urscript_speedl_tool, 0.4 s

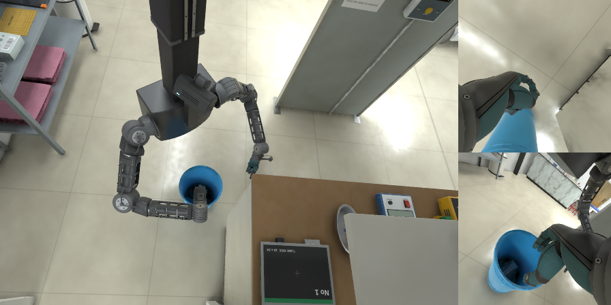R 43 1461 392, 0 100 9, 3 -9 100, 60, tips 15 9 124, 21 84 125, 4 84 125, -12 85 122. L 377 1631 583, -34 41 -84, -14 -91 -39, 0, tips 33 -78 94, 29 -110 121, 6 -40 64, -10 -37 59. Base. Camera 1910, 13 90 42, 99 -15 0

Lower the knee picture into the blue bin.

speedl(in_tool([-0.001, 0.009, -0.089, 0.00, 0.00, 0.00]), a=5) # right
rq_move(95) # right
set_thumb([0.000, 0.000, 0.000]) # right
set_index([0.000, 0.000, 0.000]) # right
set_middle([0.000, 0.000, 0.000]) # right
set_ring([0.000, 0.000, 0.000]) # right
speedl(in_tool([0.000, 0.000, 0.000, 0.00, 0.00, 0.00]), a=5) # left
rq_move(255) # left
set_thumb([0.000, 0.000, 0.000]) # left
set_index([0.000, 0.000, 0.000]) # left
set_middle([0.000, 0.000, 0.000]) # left
set_ring([0.000, 0.000, 0.000]) # left
set_base([0.000, 0.000, 0.000])
